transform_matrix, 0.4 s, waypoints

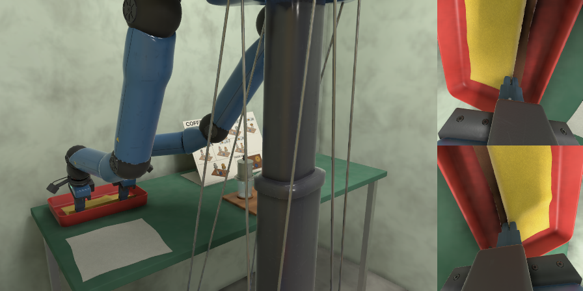R 576 33 33, 34 -6 -94, 92 -18 34, 2. L 602 190 32, 34 -6 -94, -92 18 -34, 2. Base. Camera -522 665 552, 67 -70 -26, -73 -69 -1
right matrix: 0.186 0.922 0.338 0.576 0.982 -0.178 -0.057 0.033 0.008 0.343 -0.939 0.033; gripper: 0.002
left matrix: -0.187 -0.923 0.335 0.602 -0.982 0.176 -0.064 0.190 0.001 -0.342 -0.940 0.032; gripper: 0.002
base: 0.000 0.000 0.000

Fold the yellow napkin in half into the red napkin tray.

right matrix: 0.187 0.923 0.337 0.575 0.982 -0.178 -0.059 0.034 0.006 0.342 -0.940 0.031
left matrix: -0.187 -0.923 0.336 0.602 -0.982 0.176 -0.063 0.190 -0.001 -0.341 -0.940 0.031; gripper: 0.000
